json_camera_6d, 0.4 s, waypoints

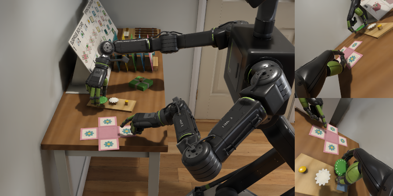R -207 5 1475, -3 86 50, -33 47 -82, 59, tips 15 9 125, 24 84 126, 6 83 125, -10 41 64, -22 40 57. L -45 143 1314, -37 75 55, 91 42 3, 0, tips 33 -78 95, 29 -110 121, 5 -40 64, -10 -38 58, -22 -37 55. Base. Camera 1626, 2 -85 -52
{"right": {"position": [-0.207, 0.005, 1.475], "rotation": [0.944, 0.188, -0.271, -0.329, 0.468, -0.820], "gripper": 0.059, "thumb": [0.015, 0.009, 0.125], "index": [0.024, 0.084, 0.126], "middle": [0.006, 0.083, 0.125], "ring": [-0.010, 0.041, 0.064], "little": [-0.022, 0.040, 0.057]}, "left": {"position": [-0.045, 0.143, 1.314], "rotation": [0.212, -0.506, 0.836, 0.906, 0.422, 0.025], "gripper": 0.000, "thumb": [0.033, -0.078, 0.095], "index": [0.029, -0.110, 0.121], "middle": [0.005, -0.040, 0.064], "ring": [-0.010, -0.038, 0.058], "little": [-0.022, -0.037, 0.055]}, "base": [0.000, 0.000, 0.000]}

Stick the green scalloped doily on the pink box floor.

{"right": {"position": [-0.179, 0.056, 1.398], "rotation": [0.974, 0.137, -0.182, -0.226, 0.482, -0.846], "gripper": 0.057, "thumb": [0.016, 0.011, 0.125], "index": [0.023, 0.083, 0.126], "middle": [0.006, 0.083, 0.125], "ring": [-0.010, 0.040, 0.064], "little": [-0.021, 0.040, 0.058]}, "left": {"position": [-0.045, 0.143, 1.314], "rotation": [0.212, -0.506, 0.836, 0.906, 0.422, 0.025], "gripper": 0.000, "thumb": [0.033, -0.078, 0.095], "index": [0.029, -0.111, 0.121], "middle": [0.005, -0.040, 0.064], "ring": [-0.010, -0.038, 0.058], "little": [-0.021, -0.038, 0.055]}, "base": [0.000, 0.000, 0.000]}
